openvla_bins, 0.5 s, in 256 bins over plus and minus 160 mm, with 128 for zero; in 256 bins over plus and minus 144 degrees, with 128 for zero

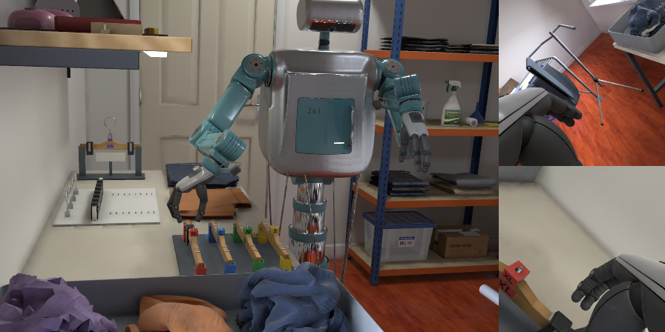R -163 137 1463, -7 98 18, -97 -2 -25, 34, tips 15 22 125, 23 71 126, 7 71 125. L 437 -9 1474, -4 98 21, -15 -21 96, 96, tips 15 12 123, 21 -106 124, 4 -106 125. Base. Camera 548, 4 -98 -21

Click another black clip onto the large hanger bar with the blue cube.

57 102 170 128 129 128 90 128 128 128 128 128 128 128 128 128 128 128 128 128 128 128 255 128 128 128 128 128 128 128 128 128 128 128 128
